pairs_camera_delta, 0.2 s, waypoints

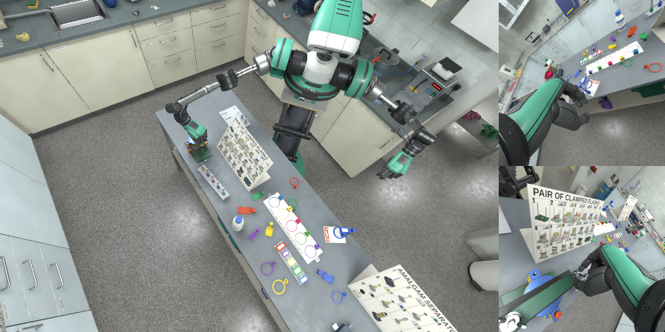R -256 -143 1190, -10 45 89, 92 38 -9, 8, tips 15 30 124, 15 63 126, 6 44 74, -10 40 66, -22 39 60. L 617 30 1065, -10 46 88, 62 -67 41, 18, tips 15 -31 124, 23 -64 125, 6 -63 125, -10 -40 66, -22 -39 59. Base. Camera 1214, 10 -45 -88

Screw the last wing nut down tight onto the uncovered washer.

R: position x=-1 y=+0 z=+0 rotation rx=-2.0 ry=+8.9 rz=+17.3 grip=-5 thumb thumb_x=+0 thumb_y=+4 thumb_z=-1 index index_x=+0 index_y=-4 index_z=-1 middle middle_x=+0 middle_y=+0 middle_z=-1 ring ring_x=+0 ring_y=+0 ring_z=+0 little little_x=+1 little_y=+0 little_z=-2 | L: position x=+0 y=+0 z=+0 rotation rx=-0.1 ry=+0.2 rz=+0.2 thumb thumb_x=+0 thumb_y=+0 thumb_z=+0 index index_x=+0 index_y=+0 index_z=+0 middle middle_x=+0 middle_y=+0 middle_z=+0 ring ring_x=+0 ring_y=+1 ring_z=+0 little little_x=+0 little_y=+0 little_z=+0 | base forward=+0 left=+0 turn_left=+0.0
